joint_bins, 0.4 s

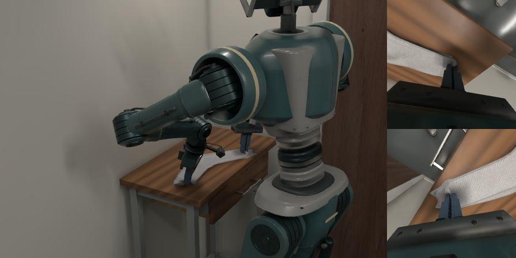R joints 30 58 -53 97 63 -70 61, 417 -321 820, 7 10 -99, 49 86 12, 3. L joints 62 15 -103 97 42 -76 121, 399 4 822, 29 0 -96, -44 89 -13, 2. Torso joints 480. Base. Camera -692 1090 1590, 65 -67 -36, -72 -69 -3

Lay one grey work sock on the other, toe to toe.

128 128 128 129 128 128 129 1 129 128 128 129 129 127 128 1 128 128 128 128
